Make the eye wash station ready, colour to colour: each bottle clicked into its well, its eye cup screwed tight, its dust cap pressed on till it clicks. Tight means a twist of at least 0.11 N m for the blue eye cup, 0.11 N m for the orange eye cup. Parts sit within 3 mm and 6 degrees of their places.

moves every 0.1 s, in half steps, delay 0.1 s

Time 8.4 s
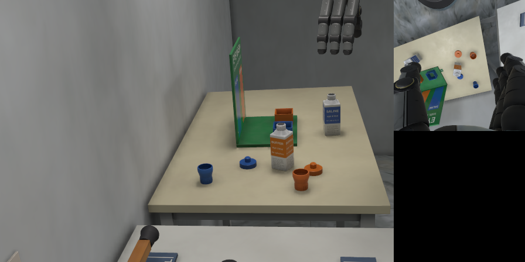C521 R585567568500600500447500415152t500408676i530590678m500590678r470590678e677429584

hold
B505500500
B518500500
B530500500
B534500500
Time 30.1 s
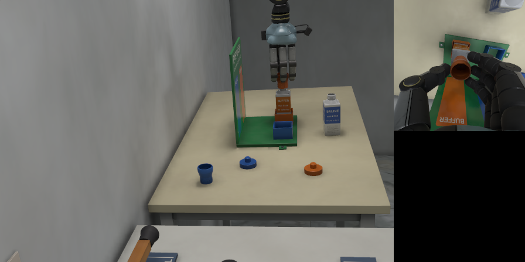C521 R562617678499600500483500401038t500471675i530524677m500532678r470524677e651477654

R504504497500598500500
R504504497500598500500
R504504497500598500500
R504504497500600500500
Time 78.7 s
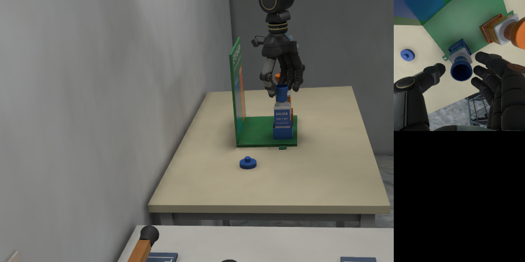C521 R555619645500600500566500575058t500459675i530539678m500540678r470539678e620469593

R502498498500398500500
R504498497500398500500
R504500499498398500500
R504500501498398500500
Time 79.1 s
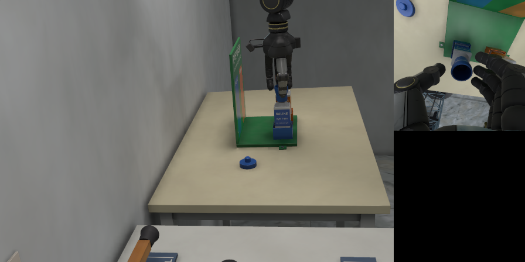C521 R556618644500600501495499600058t500459675i530539678m500540678r470539678e624466602

R502498502500398500500
R502498502500398500500
R502498502498398500500
R505500503498398500500
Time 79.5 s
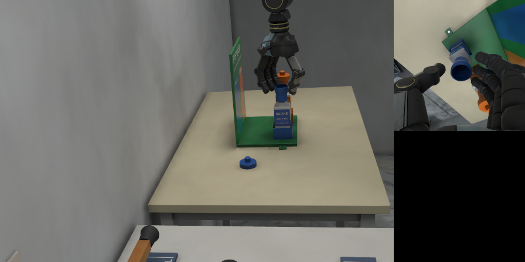C521 R556618645500600501426500568058t500459675i530539678m500540678r470539678e629465612

R503500504500396500500
R500500502500396500500e526508554
R500500502500398500500
R501500506498400500500
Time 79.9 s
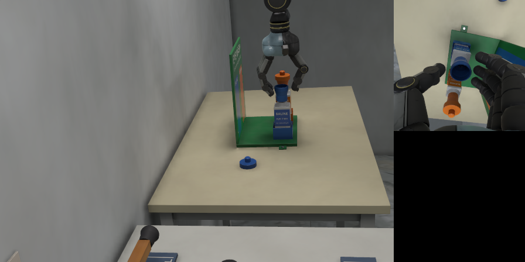C521 R556618645500600501400500496058t500459675i530539678m500540678r470539678e634466623

R500498502498400500500
R498500502500402500500
R498500502500402500500
R498500502500402500500
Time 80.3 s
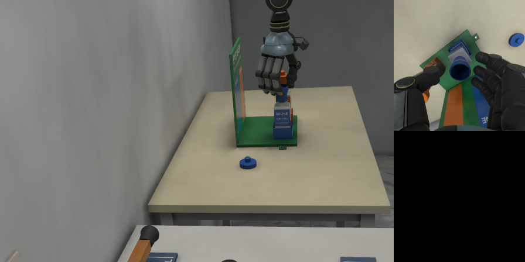C521 R556618646500600500430500428058t500459675i530539678m500540678r470539678e639469634

R498500502500404500500
R498498500500406500500
R496498499500406500500
R498500500500406500500
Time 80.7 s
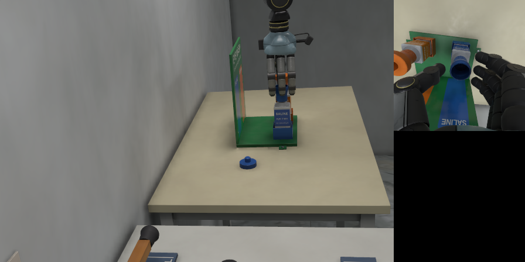C521 R556618646500600500496500400058t500459675i530539678m500540678r470539678e643473643

R498500500498408500500
R498500498498408500500
R498500498500408502500t500501500i500499500m500498500r500499500
R500500498500416500500t500504500i500495500m500495500r500496500e516526534
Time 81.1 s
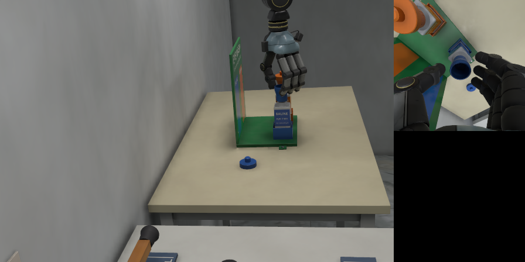C521 R555618646500600500562500422058t500459675i530539678m500540678r470539678e647478651

R499500496500432500500t500508500i500492500m500492500r500492500
R498500500500460500500t500510500i500490500m500490500r500490500
R500502498500486500500t500511500i500489500m500489500r500489500
Rt500511500i500488500m500500499r500489500
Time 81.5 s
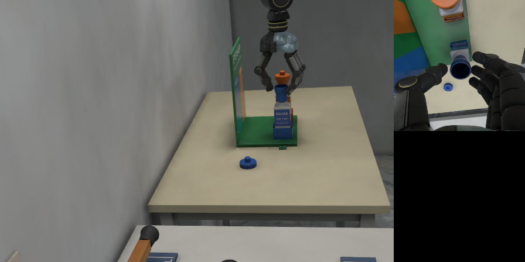C521 R555618646500600500592500461045t500465675i530532678m500534678r470532678e649482656

R500502502t500499500i500501500m500498499r500502500
Rt500503498i500502499m500495498r500502499
R502504500500504500500t500508497i500500499m500490498r500500499
R500502500500524500500t500512496i500496499m500489498r500496499
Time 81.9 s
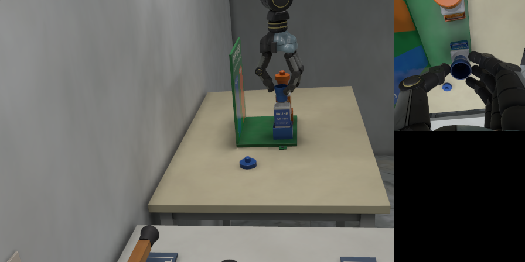C521 R555618646500600500593500462041t500469676i530527678m500534678r470527678e649482656

R500502502500550500500i500496499r500496499
R502502502500572500500t500513496i500495499m500488498r500495499
R502502502500586500500m500487497
R504502501500592500500m500487498e487476470
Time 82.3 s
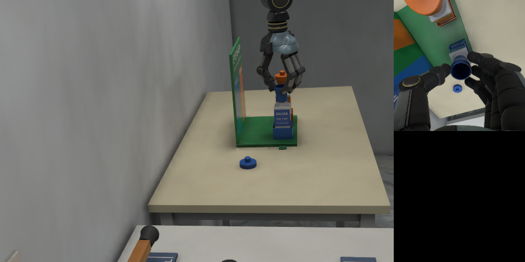C521 R555618646500600500575500434038t500471675i530523677m500533678r470523676e647480653

R504502499500594500500m500486498r500498500
R504502499500594500500t500513497i500499500
R504502499502594500500t500513496m500486497
R506502497502596500500
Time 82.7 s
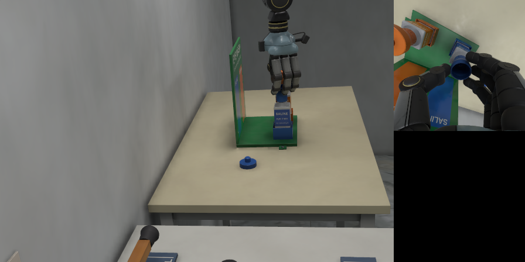C521 R556618646500600499514499401038t500472675i530520676m500533679r470520676e644475646

R506502497500596500500
R504502497500596500500
R503502495500598498500
R503502493500600498500
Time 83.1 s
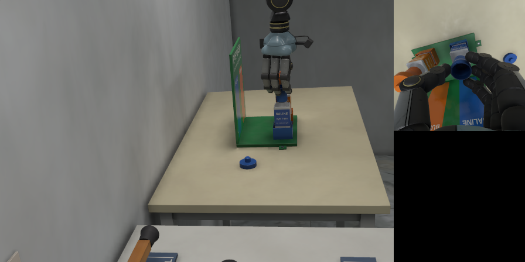C521 R556619646499600500445500417038t500472675i530520676m500533679r470520676e640470637

R503502493500602500500
R503502493500602500500
R501502494500602498500
R499504494500602498500
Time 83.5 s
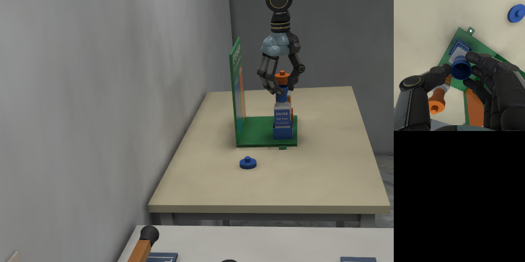C521 R557619646499600500402499478038t500472675i530520676m500534679r470520676e636466627

R499504492500600498500i500499500m500484497r500499500
R499502492500600498500e478498455
R497504494500602498500e478500455
R497504494500602498500
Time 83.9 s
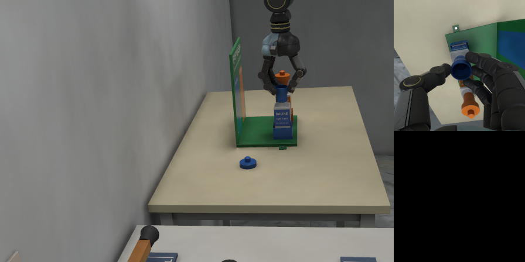C521 R557619645500600500415500552038t500472675i530519676m500534679r470519676e631465617

R497502494500600498500
R495504497500600500500
R495504497500602500500
R496504499500602498500
